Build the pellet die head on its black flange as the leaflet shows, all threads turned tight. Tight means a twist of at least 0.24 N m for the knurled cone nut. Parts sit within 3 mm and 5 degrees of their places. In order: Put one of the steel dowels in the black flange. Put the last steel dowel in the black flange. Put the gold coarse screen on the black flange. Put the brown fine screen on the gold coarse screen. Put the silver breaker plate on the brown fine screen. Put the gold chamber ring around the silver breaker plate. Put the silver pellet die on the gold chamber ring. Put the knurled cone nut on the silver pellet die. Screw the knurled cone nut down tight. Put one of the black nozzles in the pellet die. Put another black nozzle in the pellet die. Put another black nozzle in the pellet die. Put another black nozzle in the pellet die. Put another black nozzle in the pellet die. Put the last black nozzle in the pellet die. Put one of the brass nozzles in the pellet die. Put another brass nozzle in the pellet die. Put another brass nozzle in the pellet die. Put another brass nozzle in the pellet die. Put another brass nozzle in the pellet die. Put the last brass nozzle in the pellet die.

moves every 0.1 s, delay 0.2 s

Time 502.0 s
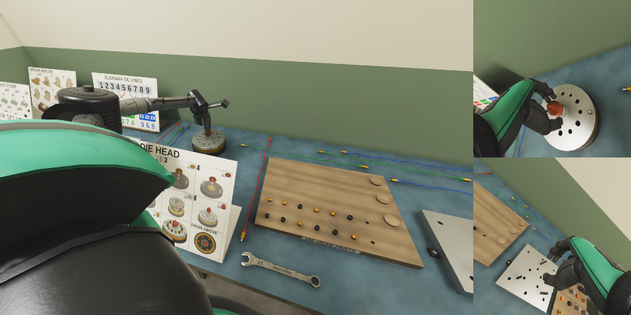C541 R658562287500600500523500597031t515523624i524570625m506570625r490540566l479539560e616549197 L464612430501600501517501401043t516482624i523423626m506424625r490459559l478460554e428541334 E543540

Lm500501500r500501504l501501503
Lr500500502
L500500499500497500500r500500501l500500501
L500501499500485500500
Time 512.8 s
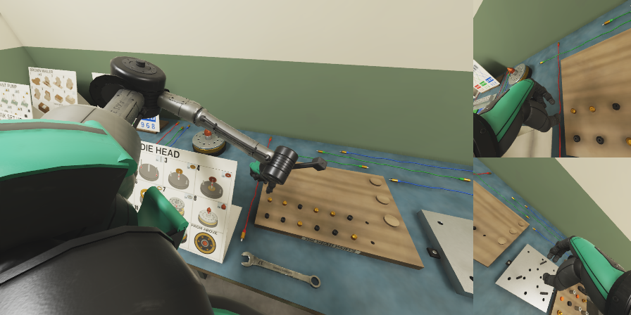C541 R658563287500600500523500597031t515523624i524570625m506570625r490540566l479539560e616548197 L525612342501600501509501400012t515473624i515434625m506456574r490460566l478461560e452532342 E543540

L500520487499504500500e508509501
L500513495e501511500
L499506499
hold
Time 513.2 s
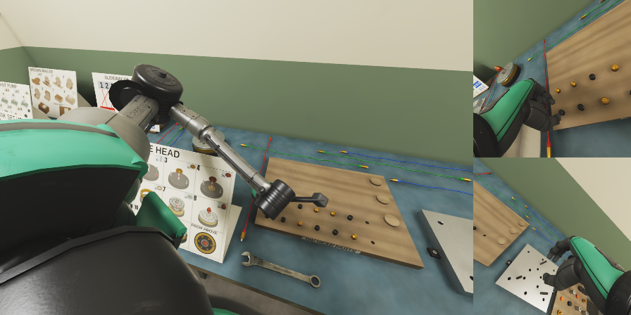C541 R658563287500600500523500597031t515523624i524570625m506570625r490540566l479539560e616548197 L525622330501600500497500400012t515473624i515434625m506456574r490460566l478461560e458536343 E543540

hold
hold
L501508499501501500500t500495500i500505500
L501515498502501501500
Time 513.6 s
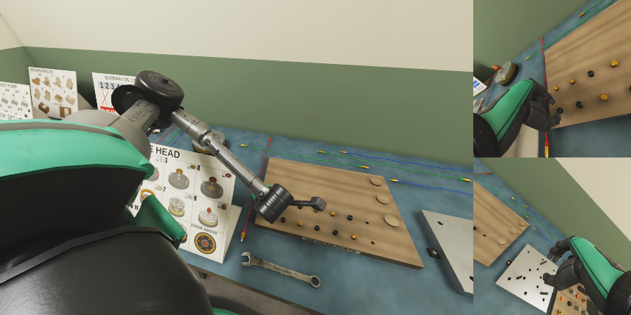C541 R658563287500600500523500597031t515523624i524570625m506570625r490540566l479539560e616548197 L525624330501600500497500400012t515473624i515434625m506456574r490460566l478461560e458538343 E543540

L500514498i500505500
L500507499t500496500i501505500
Li501505500
Lt500497500i500501500
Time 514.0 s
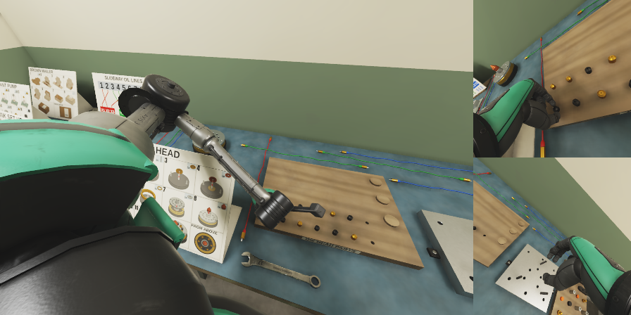C541 R658563287500600500523500597031t515523624i524570625m506570625r490540566l479539560e616548197 L525628330500600502496502400006t515468624i515439626m506456574r490460566l478461560e460541343 E543540

hold
Lt500497499i501507498r500500499
Lt501493498i502512497m500500497r500500498l501500498
Lt501490497i502515495r500500497
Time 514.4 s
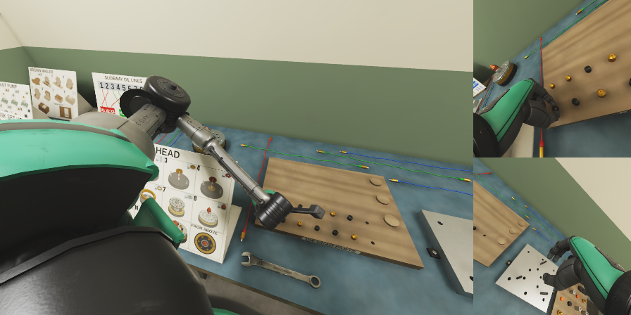C541 R658563287500600500523500597031t515523624i524570625m506570625r490540566l479539560e616548197 L525629330500600502496502400003t515466624i516439626m506456574r490460566l478461560e461541343 E543540

Lm500500497r500500497l501500497
L500494499i502512496m500500497r500500497
L500487500m500500497r500500497l501500498
L501477504m500500497r500500497l500500498
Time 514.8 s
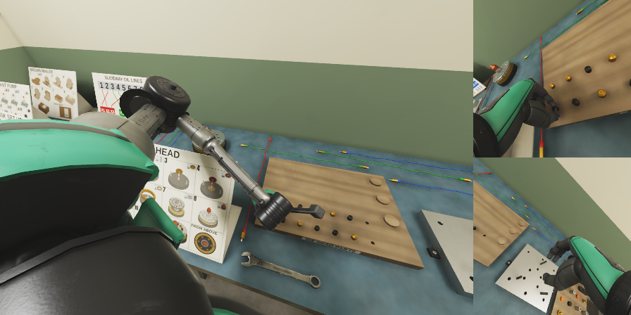C541 R658563287500600500523500597031t515523624i524570625m506570625r490540566l479539560e616548197 L525629330500600502496502400002t515466624i516442626m506456571r490460563l479461557e460541343 E543540

L502468511t501489496m500500497r500500497l500500498e487482500
L504462526
L507460540500501500500m500500497r500499497l500499498
L506461552500502500500
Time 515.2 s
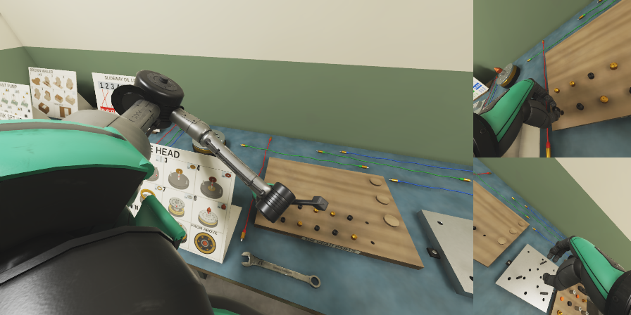C541 R658563287500600500523500597031t515523624i524570625m506570625r490540566l479539560e616548197 L525621332500600502496502400002t515466624i516442626m506456568r490460560l479460555e457537343 E543540

L503463558500503500500m500500497l500499498
L499466562e474489493
L496468563501502500500m500499498r500499499l500499499e481491494
Re500501501 L491470563501503500500e482493494
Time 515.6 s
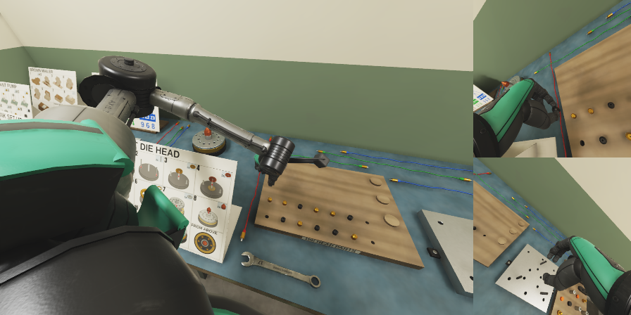C541 R658562287500600500523500597031t515523624i524570625m506570625r490540566l479539560e616548197 L527605351500600501494501400002t515466624i516442626m506456565r490460557l478459552e446530341 E543540

L487473564501503500500
L481477564500503500500r499498499l500500499
L477476563501503500500
L470481561501503500500
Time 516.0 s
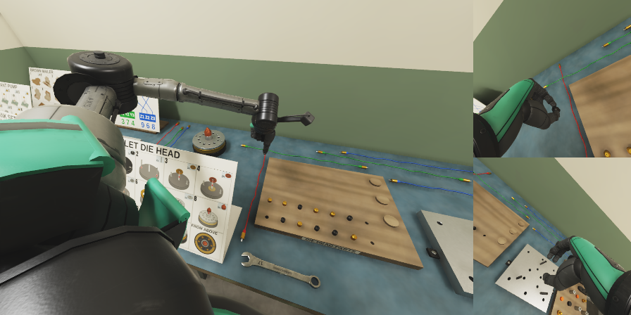C541 R658563287500600500523500597031t515523624i524570625m506570625r490540566l479539560e616549197 L524593376500600501490501401002t515466624i516442626m506455563r490459556l478458551e438527338 E543540

L466484559501503500500
L460488557e492499496
L456491554500503501500
L452495551500503501500
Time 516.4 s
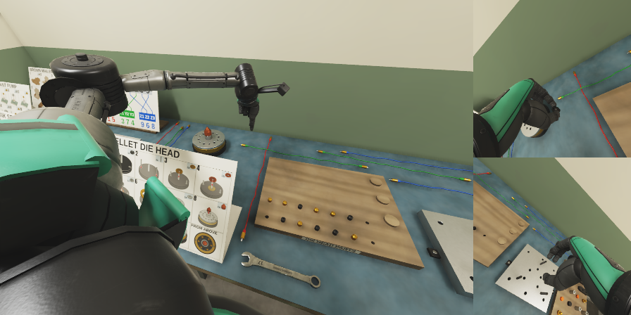C541 R658562287500600500523500597031t515523624i524570625m506570625r490540566l479539560e616549197 L513584401500600500486501401002t515466624i516442626m506455563r490457556l478458551e433528336 E543540

L448501547501503500500
L444508542501503500500
L442514537
L442523531500502500500
